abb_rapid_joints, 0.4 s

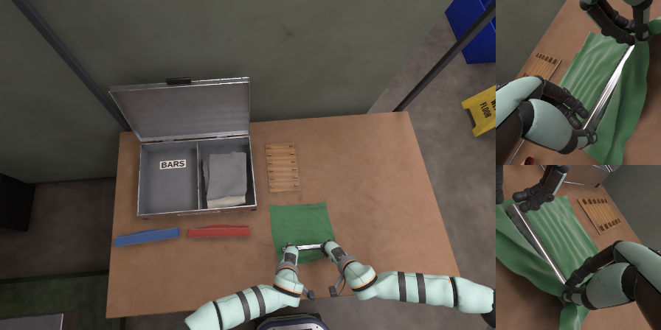R joints 97 49 -99 109 66 -63 102, 521 -63 902, 0 0 -100, 96 28 0, 0, tips 14 36 105, 18 47 105, 2 39 105. L joints 91 50 -90 109 66 -67 95, 518 62 902, 0 0 -100, -95 33 0, 14, tips 13 -28 105, 18 -57 105, 3 -52 105. Torso joints 236. Base. Camera 491 205 1891, 34 -4 -94, -9 -100 0
T_ROB_R: MoveAbsJ [97.3,48.6,-98.6,108.9,66.0,-63.5,102.1], vmax, fine, tool0;
T_ROB_R: g_MoveTo 0.0;
T_ROB_R: Set_thumb [13.7,35.8,104.8];
T_ROB_R: Set_index [18.0,46.8,104.9];
T_ROB_R: Set_middle [2.5,39.5,105.3];
T_ROB_L: MoveAbsJ [90.7,49.6,-90.5,109.3,66.5,-67.1,95.5], vmax, fine, tool0;
T_ROB_L: g_MoveTo 13.6;
T_ROB_L: Set_thumb [12.7,-28.3,104.8];
T_ROB_L: Set_index [18.1,-56.8,105.1];
T_ROB_L: Set_middle [3.2,-52.1,105.1];
Set_torso [235.8];
Set_base [0.0,0.0,0.0];

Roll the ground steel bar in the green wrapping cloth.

T_ROB_R: MoveAbsJ [96.4,48.0,-98.8,109.4,64.5,-64.2,103.7], vmax, fine, tool0;
T_ROB_R: Set_thumb [13.6,46.7,100.7];
T_ROB_R: Set_index [17.1,42.3,103.5];
T_ROB_R: Set_middle [3.5,36.0,103.6];
T_ROB_L: MoveAbsJ [89.5,51.6,-90.4,109.3,66.1,-58.4,81.3], vmax, fine, tool0;
T_ROB_L: g_MoveTo 35.6;
T_ROB_L: Set_thumb [13.0,-15.2,104.0];
T_ROB_L: Set_index [18.1,-62.7,105.1];
T_ROB_L: Set_middle [3.2,-63.6,104.8];
